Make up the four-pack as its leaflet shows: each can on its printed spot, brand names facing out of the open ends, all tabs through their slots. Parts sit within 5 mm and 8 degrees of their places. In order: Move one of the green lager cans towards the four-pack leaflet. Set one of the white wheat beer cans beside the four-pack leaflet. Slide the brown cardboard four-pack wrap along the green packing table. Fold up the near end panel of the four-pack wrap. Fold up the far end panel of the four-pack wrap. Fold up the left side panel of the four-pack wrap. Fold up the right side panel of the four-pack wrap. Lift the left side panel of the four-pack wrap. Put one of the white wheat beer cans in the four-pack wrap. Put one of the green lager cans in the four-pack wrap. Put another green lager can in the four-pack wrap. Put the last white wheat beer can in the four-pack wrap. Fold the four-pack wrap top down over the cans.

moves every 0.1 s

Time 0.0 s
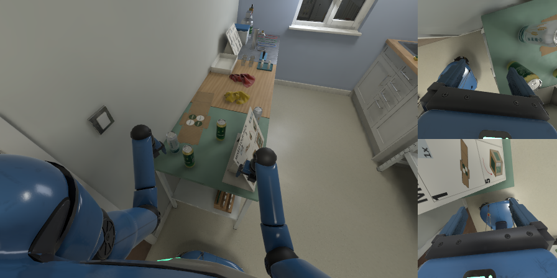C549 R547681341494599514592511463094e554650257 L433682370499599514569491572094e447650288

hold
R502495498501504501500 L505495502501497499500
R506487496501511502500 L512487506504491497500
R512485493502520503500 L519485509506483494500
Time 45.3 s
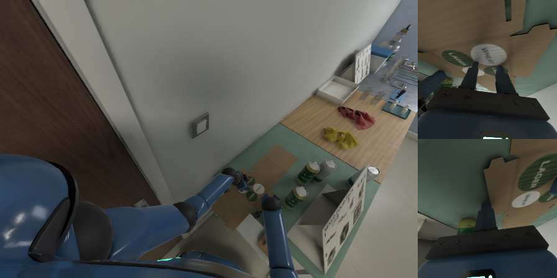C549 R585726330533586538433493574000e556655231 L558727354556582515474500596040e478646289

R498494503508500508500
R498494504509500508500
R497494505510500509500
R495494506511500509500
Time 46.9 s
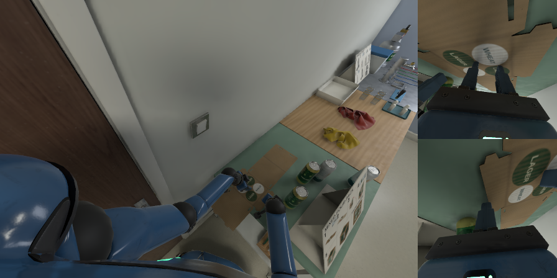C549 R585724330528585544433484573000e556656228 L558727354556582515474500596039e478646289

R506505494489501490500
R504506496492501494500
R501506499496500497500
R499506500
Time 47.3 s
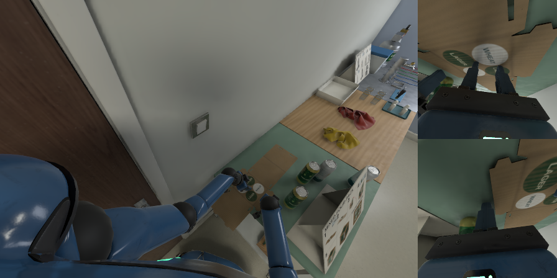C549 R586727328537587534433500574000e556655232 L558727354556582515474500596039e478646289

R499504502
R497503505
R494501507
R495501507
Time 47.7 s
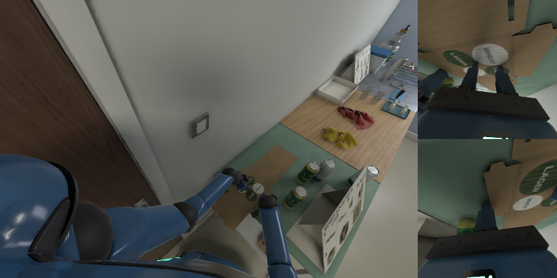C549 R585728330538586533433501574000e556655234 L558727354556582515474500596039e478646290

hold
R498499504502500502500
R498496504504500504500
R498494503506500505500
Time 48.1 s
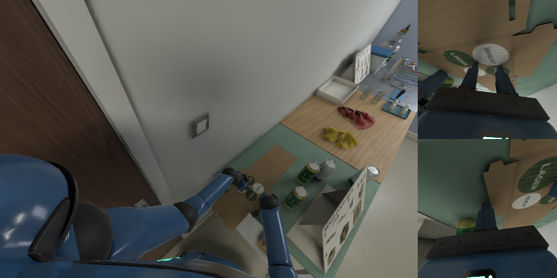C549 R584727330536587535433498574000e556655233 L558727354556582515474500596039e478646289

R499495503507500507500
R499495503508500508500
R498494503509499508500
R497494504510500508500
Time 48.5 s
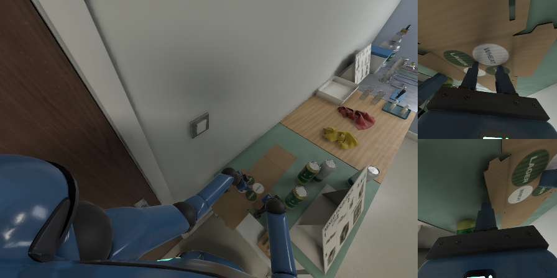C549 R584725331525585546434480573000e556656228 L558727354556582515474500596039e478646289

R496495505510500509500
R494494507510500508500
R493493508508500507500
R494496507505500505500
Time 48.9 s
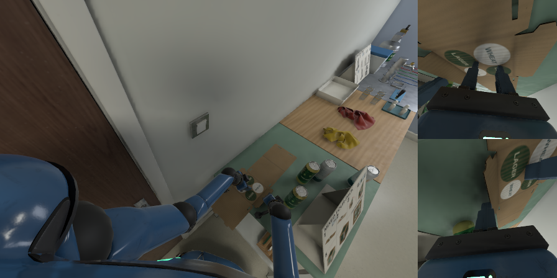C549 R582722333517581556437465570000e555656225 L558727354556582515474500596039e478646290

R497499504502500502500
hold
hold
R492498510503499503500
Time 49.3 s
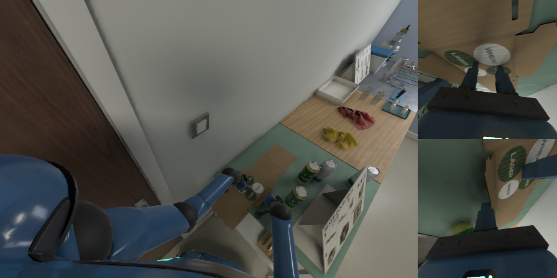C549 R582722333516581557438463569000e555655224 L558727354556582515474500596039e478646289

R485497518506499506500
R483499521507500507500
R483504520507500506500
R484509518506500506500
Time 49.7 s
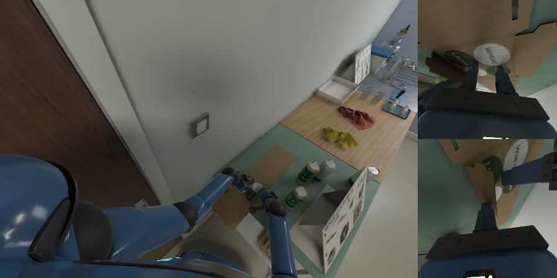C549 R574722342508575565442450564000e556656227 L558727354556582515474500596039e479646289

R486512516505500505500
R490510511
R495508506501499501500
R497506503
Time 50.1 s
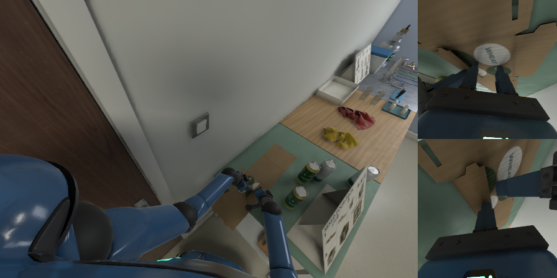C549 R570726346505573568443446562000e557655232 L558727354556582515474500596039e478646289

hold
hold
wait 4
R500502500
R503497497
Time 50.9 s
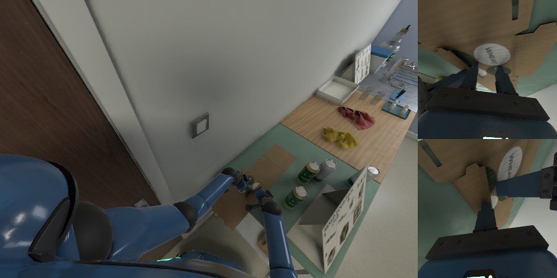C549 R570726346505573569443446562000e557655232 L558727354556582515474500596039e478646289

R506492493499500500500
R510490489497500498500
R512490487496500496500
R511487489496500496500
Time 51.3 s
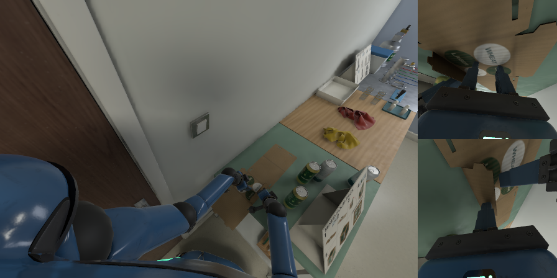C549 R574721341508575565441450564000e556656227 L558727354556582515474500596039e478646289

R510485491497500497500
R508483494498501498500
R505484496
R502490498
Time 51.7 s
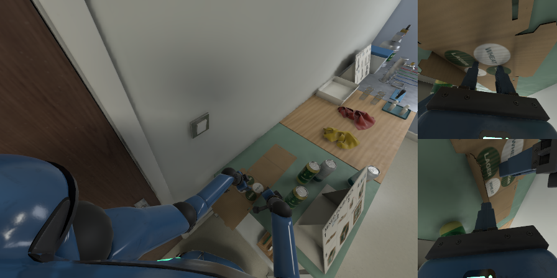C549 R577714338510577563441454566000e555655224 L558727354556582515474500596039e479646289

hold
hold
hold
hold
R501500501
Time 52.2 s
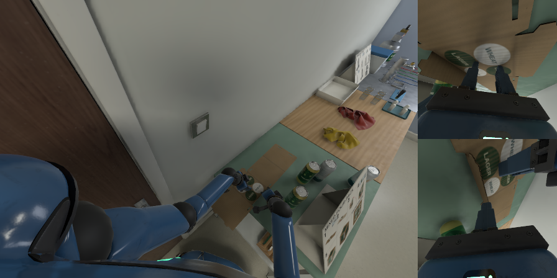C549 R577713338510577563441454566000e555655224 L558727354556582515474500596039e478646289

R501500502
hold
hold
hold
R498498502498493497500 L498492503500499501461
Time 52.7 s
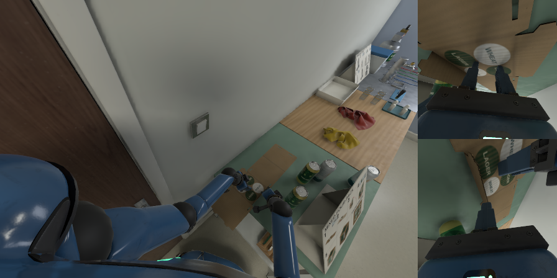C549 R577713339510577563441454566000e555655224 L558727354556582515474500596039e478646289

R496495504497487494500 L494482508499496502500
R495496506496483493500 L489481518499490502500
R494500506496481492500 L483488525498486503500
R493502507496480492500 L480493529498485503500
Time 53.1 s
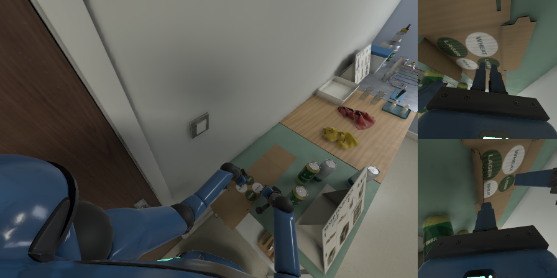C549 R575712341503579561422464551000e556656228 L553721361550584520461501592006e476647289

R493503506497480493500 L480494530499484503500
R494503506498480493500 L479496529499483503500
R494503506498480493500 L480497527499484502500
R493502506498479493500 L484501522500487501500
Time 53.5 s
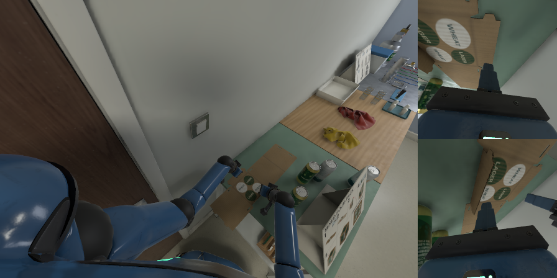C549 R572714343494582557406476525000e557655233 L544719373541586530440501580000e476645292

R493502506499479493500 L488505516500491501500
R493503506500479493500 L493504508500495501500
R493503506500479494500
R494502506500479494500
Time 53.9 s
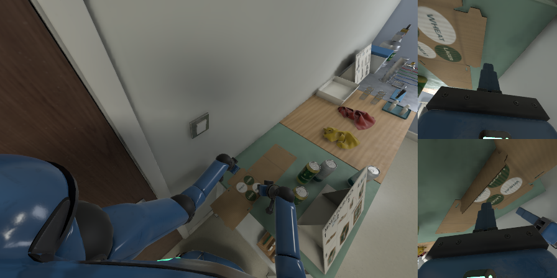C549 R569715346484584553401486493000e559655238 L540720378537587534433500574000e477644295

R494502506501479494500
R493504507502479494500
R493506506502480495500 L500500500
R494510505503481496500
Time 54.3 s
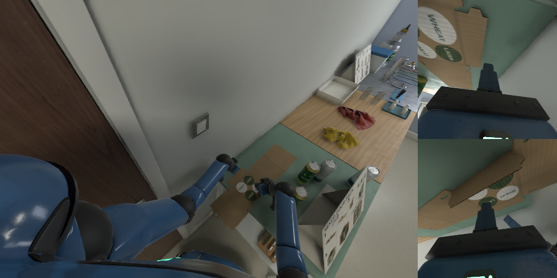C549 R566717349477584549406494465000e560654245 L540720378537587534433500574000e477644295

R496515504503484496500
R497516503502490497500
R498515501500495499500
R499511501
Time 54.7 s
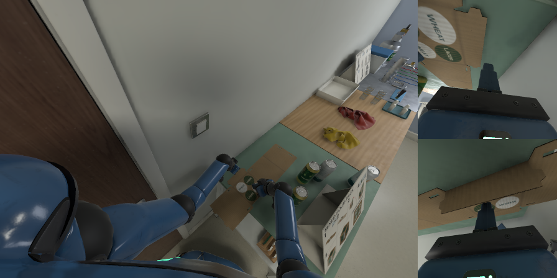C549 R565724351471584546416500446000e562652250 L540720378537587534433500574000e477644295

R500509500
R500508499
R500507499
R500504500
